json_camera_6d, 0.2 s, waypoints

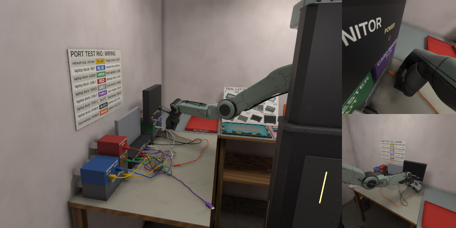R -33 126 1512, -35 90 26, 21 -20 96, 0, tips 22 46 129, 25 64 131, 8 54 76, -13 51 67. Base. Camera 545, 1 -96 -27
{"arm": {"position": [-0.033, 0.126, 1.512], "rotation": [-0.913, -0.389, 0.125, 0.215, -0.197, 0.957], "gripper": 0.000, "thumb": [0.022, 0.046, 0.129], "index": [0.025, 0.064, 0.131], "middle": [0.008, 0.054, 0.076], "ring": [-0.013, 0.051, 0.067]}, "base": [0.000, 0.000, 0.000]}

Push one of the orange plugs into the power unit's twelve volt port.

{"arm": {"position": [-0.038, 0.125, 1.513], "rotation": [-0.913, -0.389, 0.125, 0.215, -0.197, 0.957], "gripper": 0.000, "thumb": [0.023, 0.051, 0.126], "index": [0.026, 0.058, 0.128], "middle": [0.008, 0.054, 0.076], "ring": [-0.013, 0.051, 0.068]}, "base": [0.000, 0.000, 0.000]}
